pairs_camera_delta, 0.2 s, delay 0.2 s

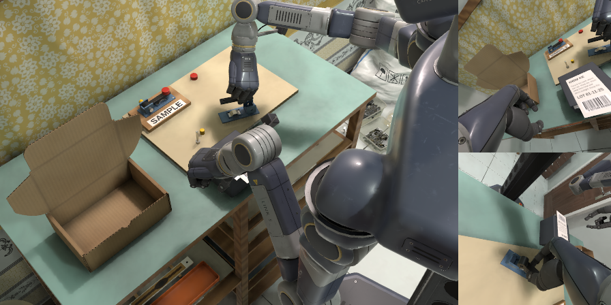R 28 -147 1387, -27 52 81, 23 85 -47, 3, tips 15 32 125, 16 57 126, 6 44 64, -10 42 58, -22 41 52. L -33 67 1123, 3 63 77, 84 40 -36, 10, tips 15 -29 124, 16 -65 126, 6 -43 74, -10 -40 66, -21 -39 60. Base. Camera 1056, -3 -63 -77

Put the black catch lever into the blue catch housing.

R: position x=+1 y=+4 z=-1 rotation rx=+0.4 ry=-2.8 rz=-3.4 grip=-3 thumb thumb_x=+1 thumb_y=+10 thumb_z=-3 index index_x=+2 index_y=-9 index_z=-3 middle middle_x=+0 middle_y=+0 middle_z=+0 ring ring_x=+0 ring_y=+0 ring_z=+0 little little_x=+0 little_y=+0 little_z=+0 | L: position x=+0 y=+0 z=+0 grip=+1 thumb thumb_x=+0 thumb_y=+0 thumb_z=+0 index index_x=+0 index_y=+0 index_z=+0 middle middle_x=+0 middle_y=+0 middle_z=+0 ring ring_x=+0 ring_y=+0 ring_z=+0 little little_x=+0 little_y=+0 little_z=+0
